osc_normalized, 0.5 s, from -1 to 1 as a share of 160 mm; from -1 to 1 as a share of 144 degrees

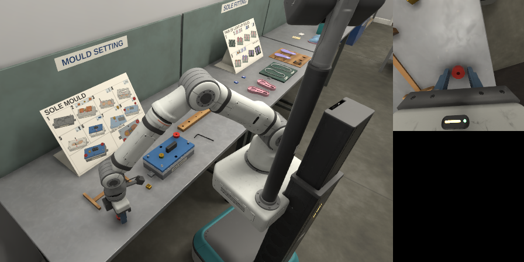R 234 573 20, 0 0 -100, -100 6 0, 43. Base. Camera -323 750 885, 56 -52 -64, -64 -77 6

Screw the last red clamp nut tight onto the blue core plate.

[0.000, 0.000, 0.000, 0.000, 0.000, 0.000, 0.99, 0.000, 0.000, 0.000]
